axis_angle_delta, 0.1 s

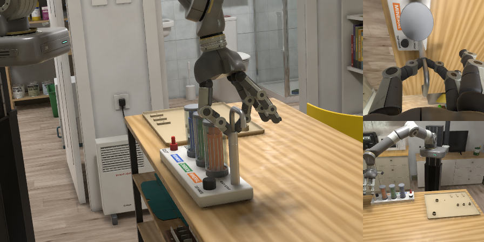R 730 -305 175, 17 -7 -98, 87 48 12, 4, tips 0 -13 173, 30 95 177, 0 15 176, -30 97 176. Base. Camera 951 -1618 534, -24 94 -25, 97 23 -7

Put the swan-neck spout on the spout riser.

position: 0.0 0.2 -1.8; rotation: 0.21 0.97 -0.09 1.0; gripper: 0.0; thumb: 0.0 2.4 -1.2; index: 0.0 0.0 0.0; middle: 0.0 -4.1 -2.3; ring: 0.0 0.0 0.0
base: 0.0 0.0 0.0
